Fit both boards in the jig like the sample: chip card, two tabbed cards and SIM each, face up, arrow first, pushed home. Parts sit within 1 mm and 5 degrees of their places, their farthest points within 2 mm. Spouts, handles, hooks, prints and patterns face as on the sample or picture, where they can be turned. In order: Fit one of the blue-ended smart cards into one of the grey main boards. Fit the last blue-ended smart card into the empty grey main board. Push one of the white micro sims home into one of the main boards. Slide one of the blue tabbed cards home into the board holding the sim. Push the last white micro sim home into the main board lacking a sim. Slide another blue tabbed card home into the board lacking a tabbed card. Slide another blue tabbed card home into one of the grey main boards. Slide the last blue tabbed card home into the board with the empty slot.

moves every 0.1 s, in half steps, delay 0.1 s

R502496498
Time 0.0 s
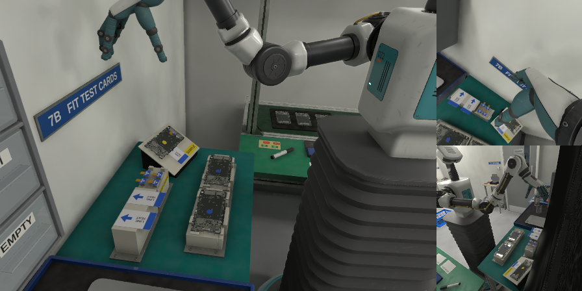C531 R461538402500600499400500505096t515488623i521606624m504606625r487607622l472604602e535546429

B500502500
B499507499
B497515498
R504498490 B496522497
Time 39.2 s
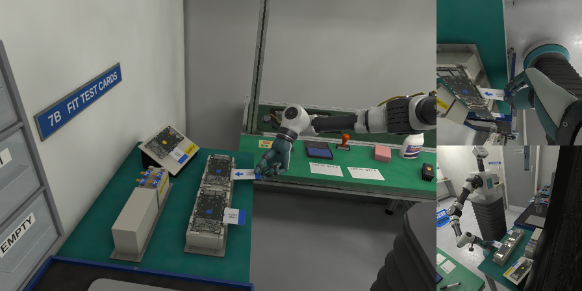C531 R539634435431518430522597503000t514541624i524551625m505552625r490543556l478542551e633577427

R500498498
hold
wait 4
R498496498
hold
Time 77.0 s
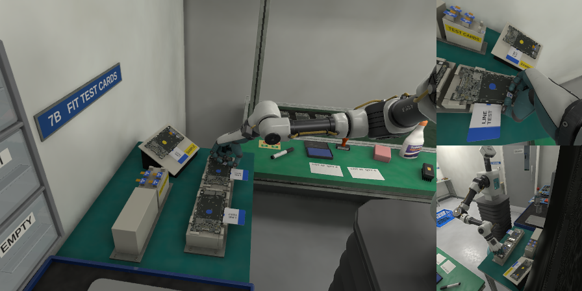C531 R514636448492599488412498547006t517532606i518561608m507543574r490540566l478539559e618580424

Rt500502500i501495500
Ri501495500
Rt500497500i500497500
Rt500500499i500498498m500500499r500500499
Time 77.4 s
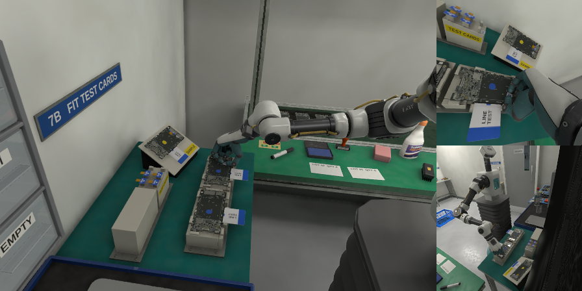C531 R513636448492599488412498547001t518534607i519557609m507543574r490540566l478539559e618580424

Rm500500497r500500497l501500498
Rt500503499i500498499
Rm500500497r500500497l501500497
Rm500500497
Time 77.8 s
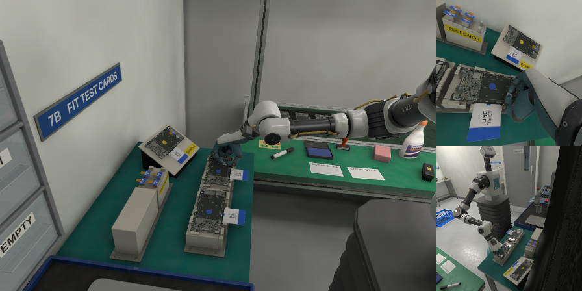C531 R514636448492599488412498547001t518534606i518557608m507543572r491540563l479539558e618580424

hold
Rr499501499l500501499
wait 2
R498496498500500498500
R498494498500496498500
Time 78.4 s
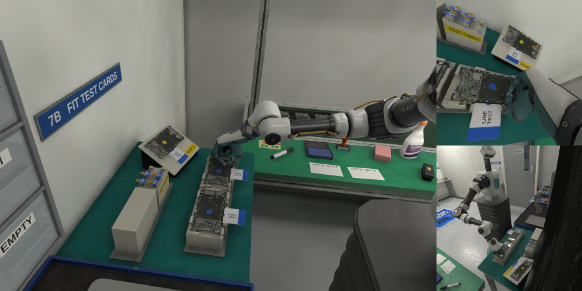C531 R514636448492599488412498547001t518534606i518557608m507543569r490541561l479540555e618580424

R500494500502482500500
R502496502502464500500
R502496502500456500500
R500496500500454500500
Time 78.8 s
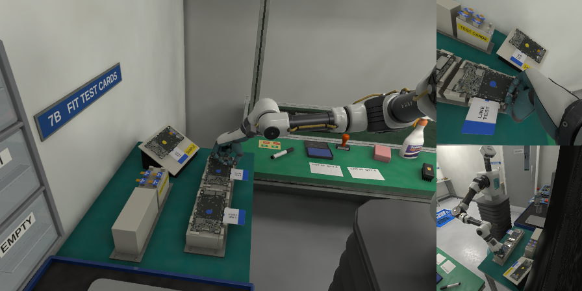C531 R514636448495599488405499530001t518534606i518557608m507543569r490541561l479540555e617576427

R500496500500454500500
R500496502500454500500
R502496502500454500500
R502498498500456500500
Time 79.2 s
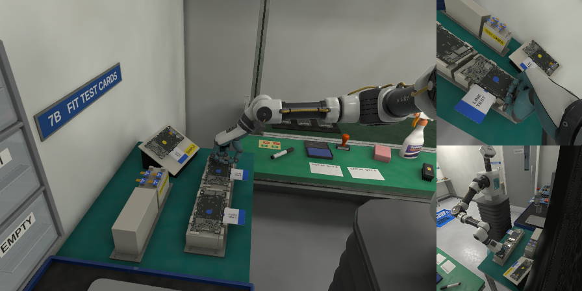C531 R514636449499599486400499498001t518534606i518557608m507543569r490541561l479540555e613573429

R500496496500472500500
hold
R500496498
hold
